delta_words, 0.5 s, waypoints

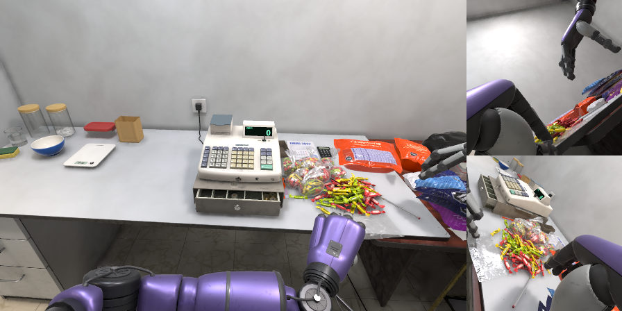R 730 518 623, -12 98 13, -65 -17 74, 168, tips 26 -19 216, 37 182 218, 7 183 219, -22 184 213, -49 181 180. L 394 662 575, 47 56 68, -31 83 -46, 0, tips 26 -67 218, 28 -94 221, 11 -76 130, -17 -70 116, -37 -68 105. Camera 680, 0 52 85, 100 0 0

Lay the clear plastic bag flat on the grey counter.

R right 0t500500500i500500500m500500500r500500500l500500500 L left 1 up 8 tipaway 0t501488497i502515496m500500495r500500495l501499496
